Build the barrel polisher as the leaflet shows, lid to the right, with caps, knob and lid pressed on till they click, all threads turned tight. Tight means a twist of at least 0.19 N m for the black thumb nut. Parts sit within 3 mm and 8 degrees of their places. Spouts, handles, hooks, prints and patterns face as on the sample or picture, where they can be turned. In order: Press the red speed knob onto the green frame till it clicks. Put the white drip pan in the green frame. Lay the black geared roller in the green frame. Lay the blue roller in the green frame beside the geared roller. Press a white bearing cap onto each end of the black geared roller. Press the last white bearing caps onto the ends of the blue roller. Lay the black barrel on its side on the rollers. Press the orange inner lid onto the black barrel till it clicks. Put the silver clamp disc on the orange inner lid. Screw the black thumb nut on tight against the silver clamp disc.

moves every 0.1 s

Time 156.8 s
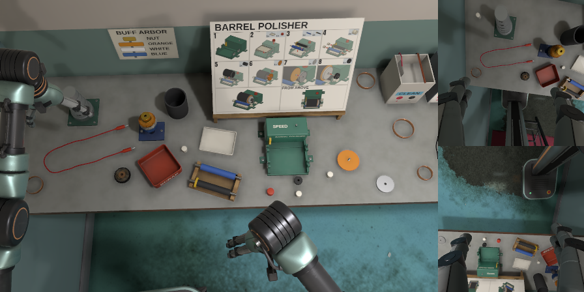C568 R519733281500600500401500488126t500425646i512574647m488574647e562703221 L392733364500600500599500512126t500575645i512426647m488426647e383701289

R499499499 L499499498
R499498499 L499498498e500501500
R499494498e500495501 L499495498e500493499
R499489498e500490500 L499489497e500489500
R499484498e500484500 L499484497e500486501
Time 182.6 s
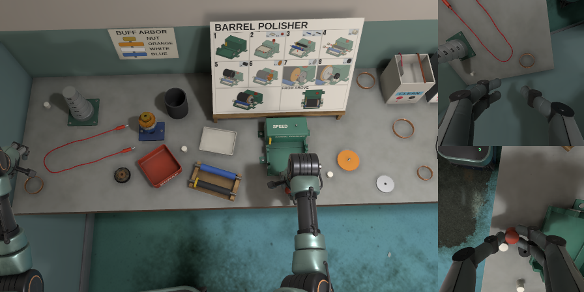C568 R550803333500600500472500596015t500483645i512515646m488515646e543739254 L353763342479593531461521410031t500525646i512476647m488476647e374752257

R500462499
R499464499
R499474499
R499485499
R499493499
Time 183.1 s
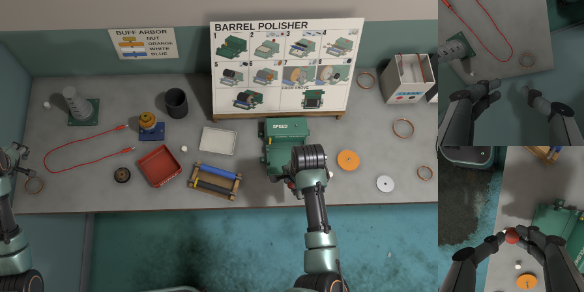C568 R549790333500600500472500596015t500483645i512515646m488515646e550732253 L353763342479593531461521410031t500525646i512476647m488476647e374752257

hold
hold
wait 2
B503500499
B513499495
B527498490
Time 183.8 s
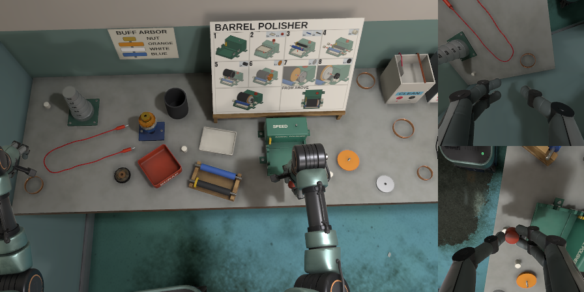C568 R550789334500600501473499596015t500483645i512515646m488515646e550732255 L354763344479593532460522411031t500525646i512476647m488476647e374752260

B540498486
B550497483
B554497481
B553496481
B548497483
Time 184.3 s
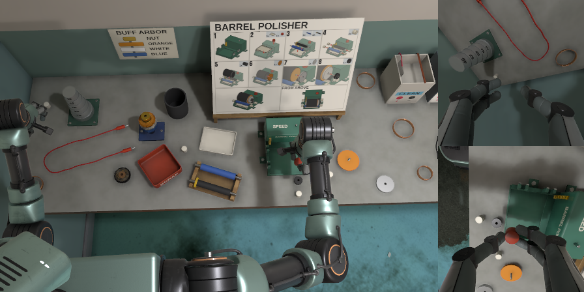C568 R557790354500600500479500598015t500483645i512515646m488515646e551732273 L361764377481593532455521413031t500525646i512476647m488476647e376752289

B540497485
B528498489
B514499494
hold
hold
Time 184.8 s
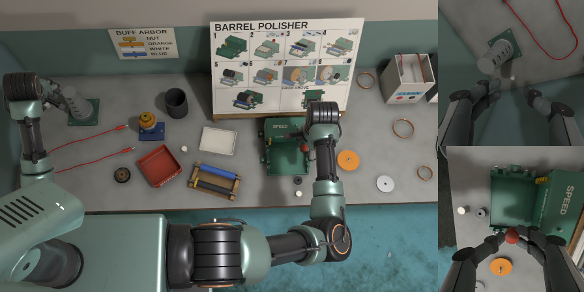C568 R561790362500600500482500598015t500483645i512515646m488515646e554732281 L367764392482593533452521415031t500525646i512476647m488476647e379752304

hold
hold
hold
hold
hold
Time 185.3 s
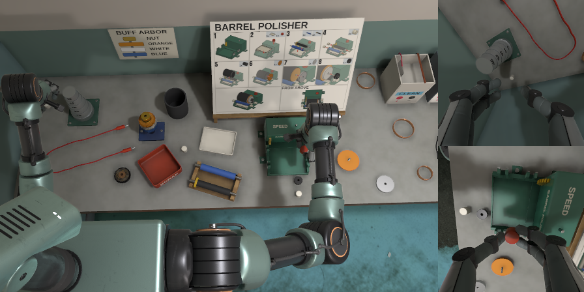C568 R561790362500600500482500598015t500483645i512515646m488515646e553732282 L367764391483593533452521415031t500525646i512476647m488476647e378752304

hold
hold
R499498500 L498500499
R498495510500502500500 L491506505499502501500
R496490521500505500500 L483514512497504502500
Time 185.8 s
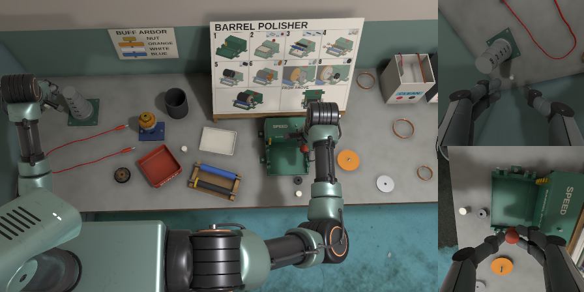C568 R561789363500600500483500599015t500483645i512515646m488515646e552733284 L365764391482593533451521415031t500525646i512476647m488476647e377752304

R493488535500508500500 L474524519495505503500
R491489544500509500500 L468532524495507503500
R490494540500508500500 L469539526495509504500
R493500527500506500500 L475542524494509504500
R497501513 L482544521494508504500
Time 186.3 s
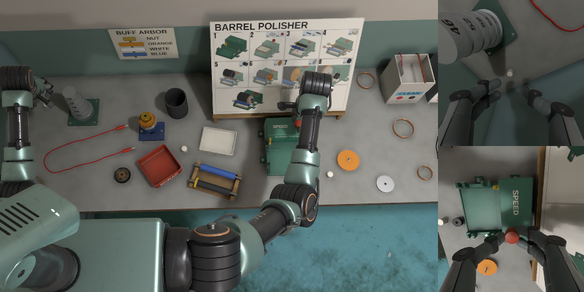C568 R557786383499600500497500600015t500483645i512515646m488515646e539735305 L351783404480595525439508421031t500525646i512476647m488476647e366747312

L486544520496508504500
R500499498501500499500 L491537516497507503500
L494527511498506502500
L497514505499503501500
R499498499
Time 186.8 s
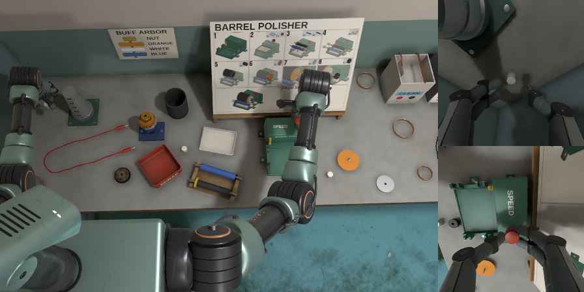C568 R557786384500600500498499600015t500483645i512515646m488515646e538735306 L346800412478595521431500428031t500525646i512476647m488476647e365740320

hold
hold
hold
hold
R500501499
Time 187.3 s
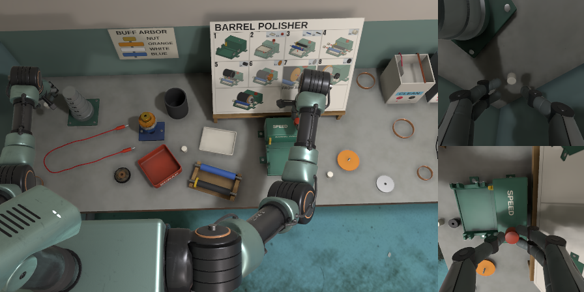C568 R557786384500600501498499600015t500483645i512515646m488515646e538735306 L346801412478595521431500428031t500525646i512476647m488476647e365740320

R501504499
R500508499
R499510499
R499510498
R499508498
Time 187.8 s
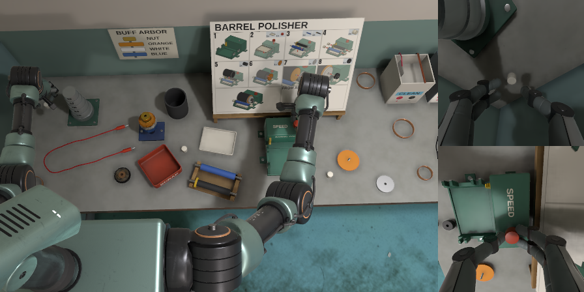C568 R557791384500600501498499600015t500483645i512515646m488515646e537736306 L346801412478595521431500428031t500525646i512476647m488476647e365740320

hold
hold
hold
R500500499t500510497i500491497m500492498
Rt500503499i500497499m500497499
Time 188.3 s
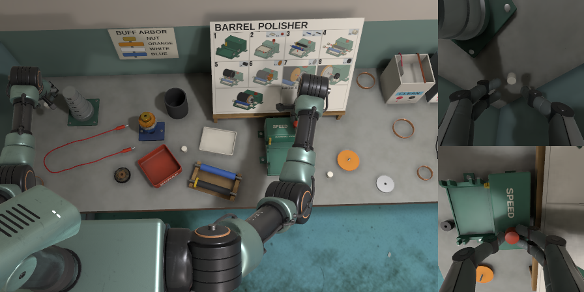C568 R557792384500600501498499600016t500483645i512516646m488515646e536736306 L346801412478595521431500428031t500525646i512476647m488476647e365740320

Rt500499500i500501500m500501500
Rt500498500i500502500m500502500
Rt500497500i500503500m500503500
Rt500497500i500503500m500503500
Ri500503500m500503500
Ri500503500m500503500
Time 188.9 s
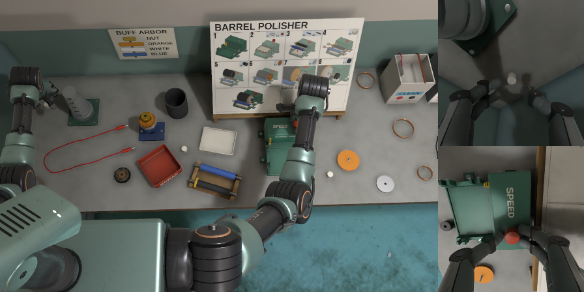C568 R557792384500600500498500600024t500479645i512520646m488520646e536736306 L346801412478595521431500428031t500525646i512476647m488476647e365740320

R499496499t500499500
R499487499t500499500m500502500
R499480499t500503500i500496500m500496500
R499486501
R500495502t500504500i500495500
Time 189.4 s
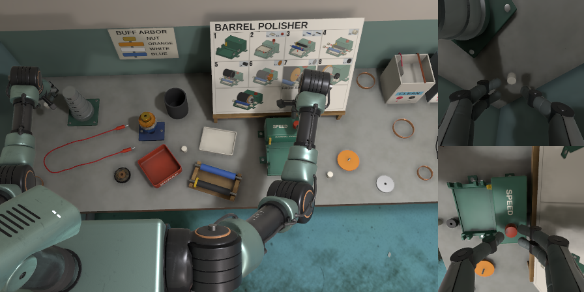C568 R557787384500600501498499600020t500481645i512518646m488518646e537735307 L346801412478595521431500428031t500525646i512476647m488476647e365740320

Rt500504500i500495500m500495500
R499500500t500504500i500495500m500496500
R499501500t500504500i500495500m500496500
R499501499t500504500i500495500m500495500
Rt500504500i500495500
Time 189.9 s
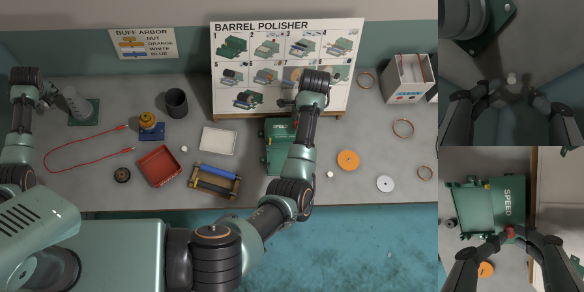C568 R557788385500600500498500600009t500486645i512512647m488512646e537735308 L346801412478595521431500428031t500525646i512476647m488476647e365740320

R499501498t500504500i500495500m500495500
R500505499t500504501i500495500m500495500
R500510499t500504501i500495500m500495500
R499512499t500499500i500499500m500495500
R499515499t500511495i500491496m500493497
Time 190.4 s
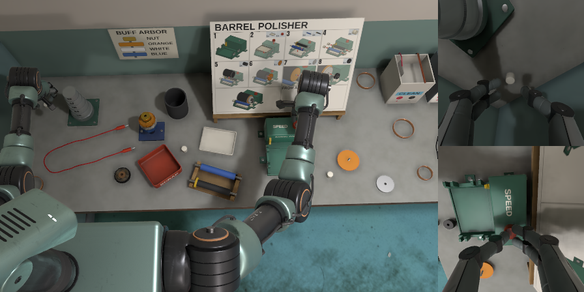C568 R557789385501600501498499600003t500489645i512509648m488508647e536735308 L345800411478595521431500428031t500525646i512476647m488476647e365740320

R500519500t500521488i500482490m500483491
R500522499t500530482i500475486m500477486
hold
R500522499
R500522499499500502500
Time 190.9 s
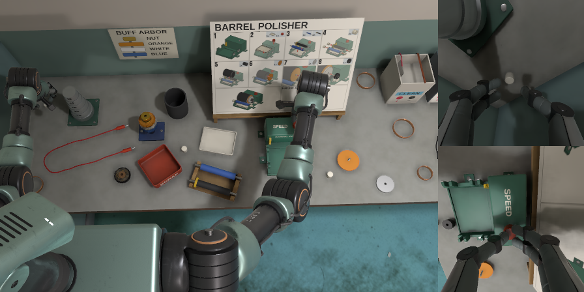C568 R557789385501600501498499600003t500488644i512509647m488508647e536735309 L345800411478595522431500428031t500525646i512476647m488476647e365739321

hold
R500520499t500529483m500477487
R500512499t500522489i500483491m500484491
R500503499t500506497i500497497m500498497
R500493499t500494501i500508500m500508500
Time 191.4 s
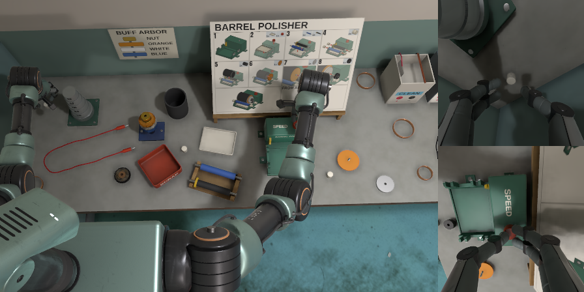C568 R557789385499600500498500600003t500488644i512509646m488508646e536735309 L346801412478595521431500428031t500525646i512476647m488476647e365740320

R500485499t500492501i500509500m500510500
R499485498t500491501i500510501 L499498498
Rt500495501
Rt500499500i500502500
hold
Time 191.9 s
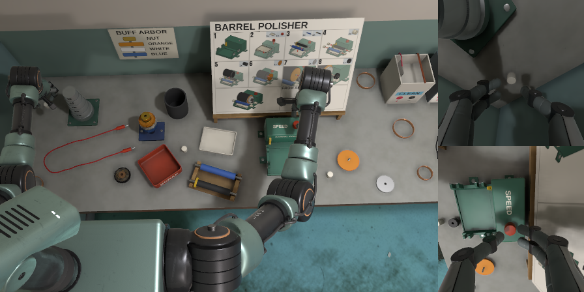C568 R557785385499600500498499600021t500480645i512518647m488518646e538735308 L346801412478595521431500428031t500525646i512476647m488476647e365740320

hold
hold
hold
R499499499
hold
R500499499
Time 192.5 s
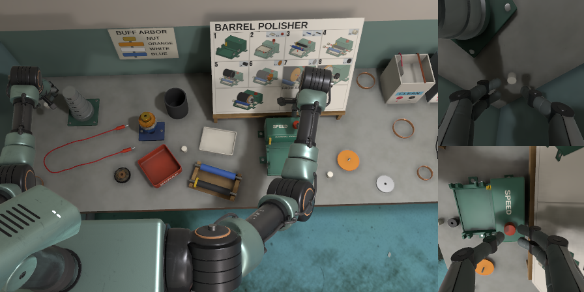C568 R557785385499600500498500600021t500481645i512518647m488518646e537735308 L346801412478595521431500428031t500525646i512476647m488476647e365740320

hold
hold
R494494496500501500500
R486489492
R473492485499502499500
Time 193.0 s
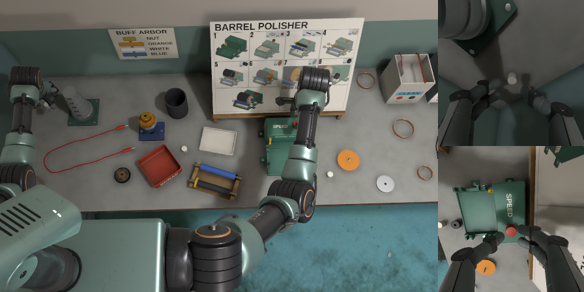C568 R555783384499600500499500600021t500481645i512518647m488518646e538735306 L346801412478595521431500428031t500525646i512476647m488476647e365740320

R460499479499504499500t500495500i500504500m500504500
R450505478499504499500t500487500i500513500m500513500
R448508479499504500500t500479500i500521500m500521500
R449512482499505500500t500475500i500526500m500526500
R449516485500505500500t500473500i500528500m500528500
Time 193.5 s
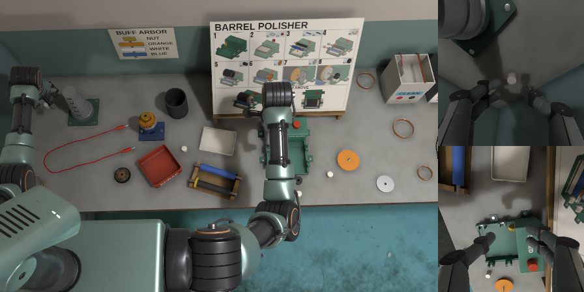C568 R530786373501600499506501600058t500462646i512537647m488537647e529747296 L346801412478595521431500428031t500525646i512476647m488476647e365740320

R448519488500505500500t500472500i500528500m500528500
R449519492500505501500t500482500i500521499m500521499
R449520498500505501500t500486499m500512499
R452520503501505500500
R461517505501504500500m500502500
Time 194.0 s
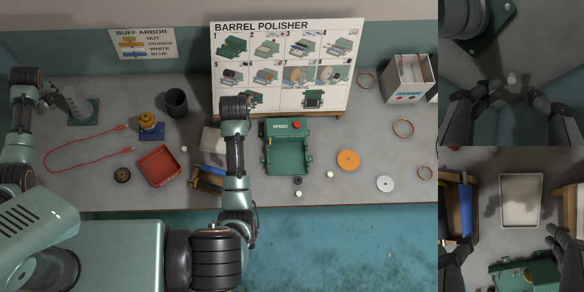C568 R502798371500600500516500599115t500433645i512565647m488565646e503757293 L346801412478595521431500428031t500525646i512476647m488476647e365740320

R474511505500502501500t500499500i500501500
R487506503500501501500t500501500
hold
hold
hold
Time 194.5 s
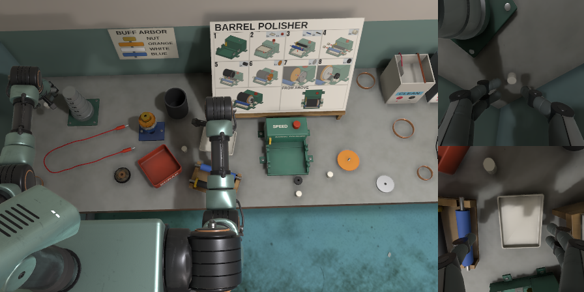C568 R495801373500600500518500598117t500433645i512566646m488566646e496757294 L346801412478595521431500428031t500525646i512476647m488476647e365740320

hold
hold
R500500500
R501504501t500501500i500499500m500499500
R501512503t500506501i500496501m500496501
R501519504t500501500i500499500m500499500
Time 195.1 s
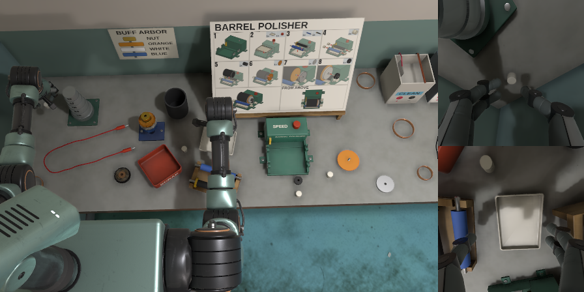C568 R495804373500600500518500598114t500434645i512565647m488565647e496757295 L346801412478595521431500428031t500525646i512476647m488476647e365740320

R501517504501501500500t500506501i500495501m500495501
R500510503t500498500i500501500m500501500
R500505500t500499500i500500499m500500499
R500501499i500501499m500501499
hold
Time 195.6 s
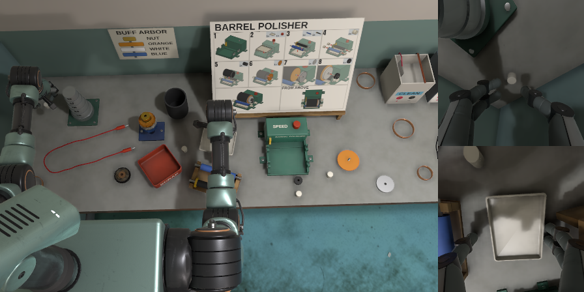C568 R495809375500600500519500598111t500435646i512564646m488564646e496757295 L346801412478595521431500428031t500525646i512476647m488476647e365740320

hold
Rt500504499i500495500m500495500
Rt500505499i500494500m500494500
Rt500505500i500494501m500494501
Rt500503500i500494500m500494500
Ri500494500m500494500
Rt500502500
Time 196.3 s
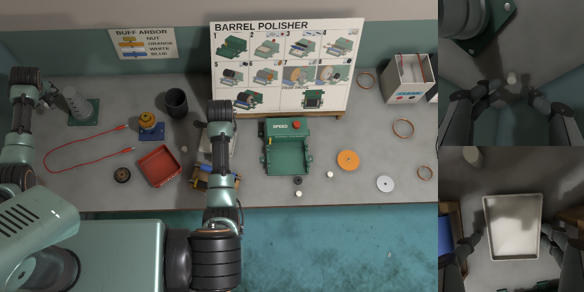C568 R495809375500600500519500598097t500441645i512555646m488555646e496757295 L346801412478595521431500428031t500525646i512476647m488476647e365740320

Rt500503500i500494500m500494500
Rt500504500i500494500m500494500
Rt500504500i500494500m500494500
Rt500504500i500494500m500494500
Rt500504500i500494500m500494500
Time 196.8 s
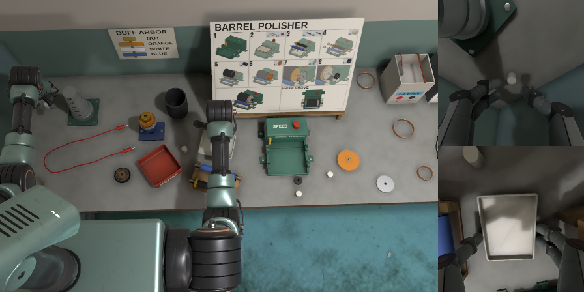C568 R495809375500600500519500598085t500445645i512547646m488547646e496757295 L346801412478595521431500428031t500525646i512476647m488476647e365740320

Rt500499500i500499500m500494500
Rt500506500i500496500m500496500
Rt500513501i500492500m500492500
Rt500519500i500487500m500489500
R500496498
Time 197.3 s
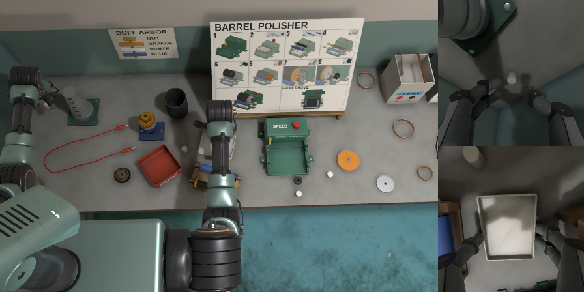C568 R495809375500600500519500598082t500447645i512546646m488546646e496757295 L346801412478595521431500428031t500525646i512476647m488476647e365740320

R501492497t500520499i500485499m500485499
R505484494500499500500
R510476490
R521473484500497500500
R533475479500496500500
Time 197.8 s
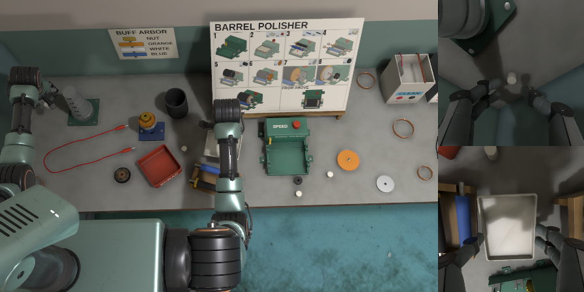C568 R500800371500600501517499599081t500447645i512546647m488546646e502757292 L346801412478595521431500428031t500525646i512476647m488476647e365740320

R542479476499495500500
R546482475499495500500
R549484477499495500500
R550488481499494500500
R551495486500494500500
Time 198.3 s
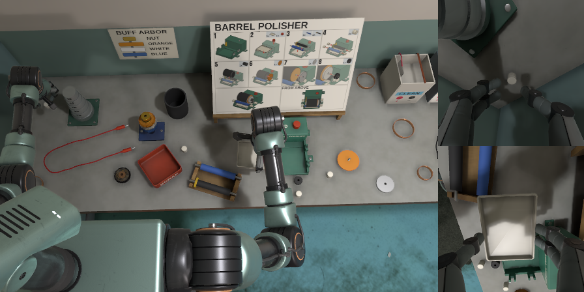C568 R525791359500600499507501600081t500447645i512546647m488546646e533750282 L346801412478595521431500428031t500525646i512476647m488476647e365740320

R551501492500495500500
R549508498500496500500
R545513503501496500500
R533513504
R521509503501499500500
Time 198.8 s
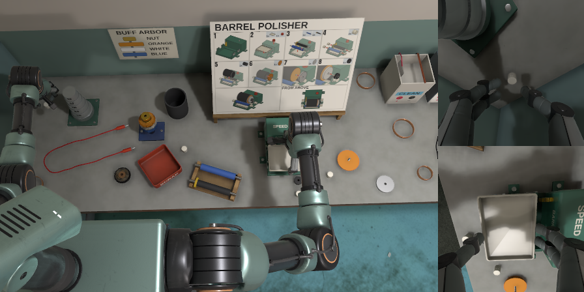C568 R551797359500600500499500600081t500447645i512546647m488546646e548738279 L346801412478595521431500428031t500525646i512476647m488476647e365740320

R509504501
hold
hold
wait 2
R499498499
R498498499
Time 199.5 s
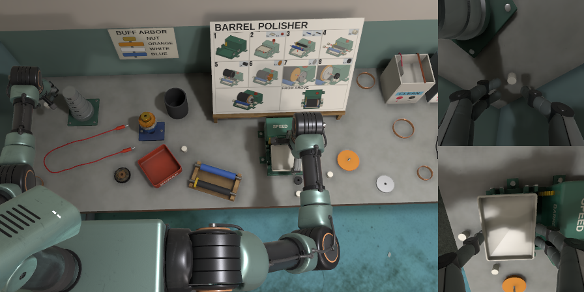C568 R553798359500600501499499600081t500447645i512546647m488546646e549738279 L346801412478595521431500428031t500525646i512476647m488476647e365740320

hold
hold
hold
R500498499500499500500
R501498499500498501500
R501504499500498501500
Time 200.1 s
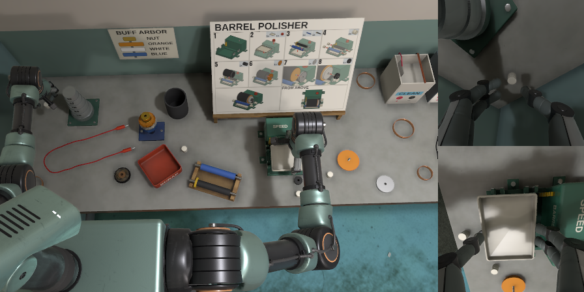C568 R553797359499600500497499600081t500447645i512546647m488546646e549737279 L346801412478595521431500428031t500525646i512476647m488476647e365740320

R500511499
R499516499
R499518499500500500500
R499514498
R499508498
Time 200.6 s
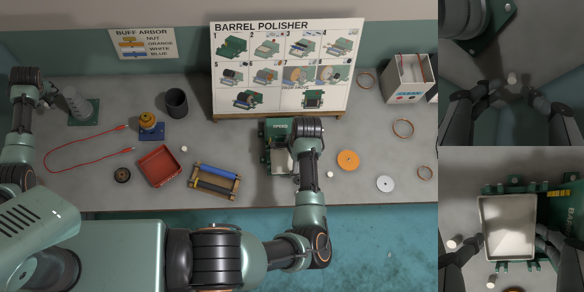C568 R553806359498600500497500600081t500447645i512546647m488546646e545741280 L346801412478595521431500428031t500525646i512476647m488476647e365740320

hold
R500500499
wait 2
Rt500514500i500488499m500489499
Rt500505500i500496500m500496500
Rt500499500i500501500m500501500
Rt500498500i500502500m500502500
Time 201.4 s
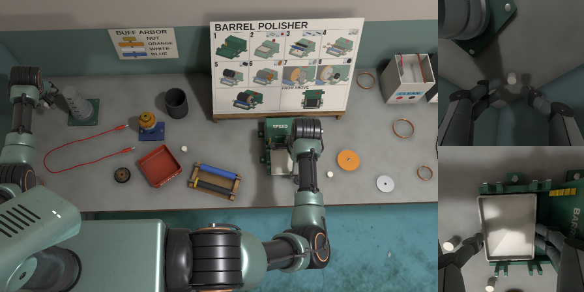C568 R553807359499600500497500600084t500446645i512547647m488546646e545741280 L346801412478595521431500428031t500525646i512476647m488476647e365740320

Rt500497500i500503500m500504500
Rt500497500i500504500m500504500
Ri500504500m500504500
Rt500501500
Rt500503500
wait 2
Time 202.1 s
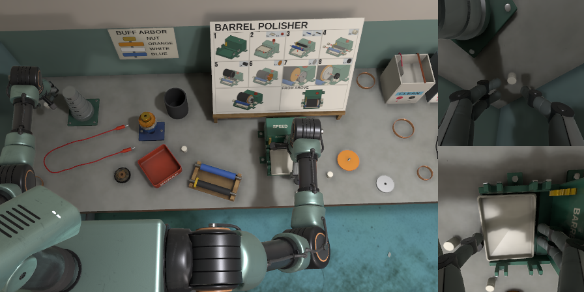C568 R553807359499600500497500600089t500445645i512551647m488551647e545741280 L346801412478595521431500428031t500525646i512476647m488476647e365740320

R499498498503500500500
R499496498506500500500
R500495498509500500500m500501500
R499495497511500500500t500505500i500496500m500496500
R498496497509500500500t500504500i500498500m500497500
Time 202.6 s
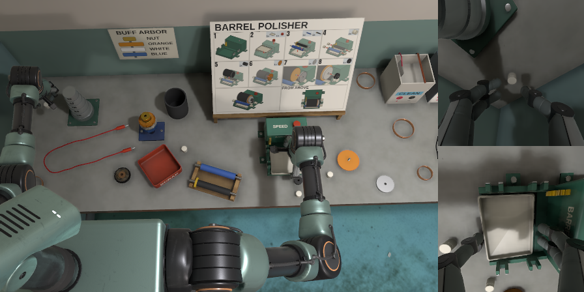C568 R553806359499599513497487599088t500446645i512551647m488551647e550737272 L346801412478595521431500428031t500525646i512476647m488476647e365740320

R497497498505500501500t500509500i500494500m500493500
R497498499t500500501i500499500m500499500
R497498500501500500500t500505500i500494500m500495500
R497495499t500499500i500499500m500501500
R497490497t500503500i500496500m500497500
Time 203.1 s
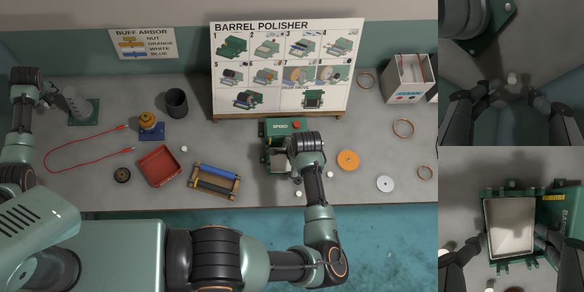C568 R551804359498598517497482598076t500452645i512546647m488546647e552735270 L346801412478595521431500428031t500525646i512476647m488476647e365740320

R492482495499501500500t500499500i500502500m500502500
R483477492498502500500t500503500i500496500m500496500
R469479489498504499500t500511500i500488500m500488500
R458486487497507499500i500488500
R450491485496508499500t500511500i500488500m500488500
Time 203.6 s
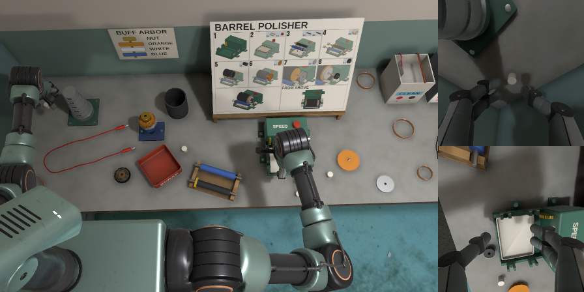C568 R539796354500599514503486599060t500460646i512537647m488537647e552735267 L346801412478595521431500428031t500525646i512476647m488476647e365740320

R448494484496508500500t500512500i500488500m500488500
R446497481495508500500t500512500i500494500m500490500
R448498481495508500500t500505500i500495500m500495500
R447499480496509501500i500499500m500499500
R448501480496509501500t500505499i500495499m500496499
